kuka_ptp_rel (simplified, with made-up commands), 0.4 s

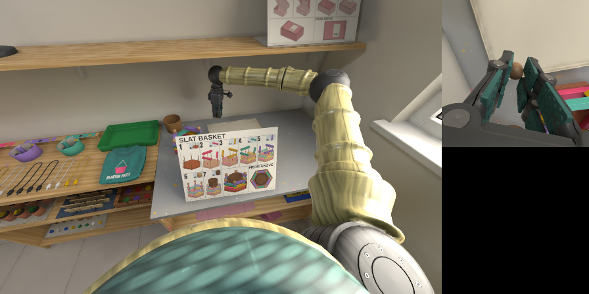R joints 101 43 74 85 -81 -82 -13, 856 -272 132, 0 0 -100, -80 59 0, 17. Torso joints 589. Base. Head -20 47. Camera 125 -28 657, 64 -23 -73, -34 -94 0

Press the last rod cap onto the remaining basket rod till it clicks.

PTP_REL {A1 0.90, A2 -7.12, A3 0.61, A4 -0.02, A5 1.47, A6 -0.41, A7 7.87}
GRIP(0.1)
SET_torso({t1 -1.8})
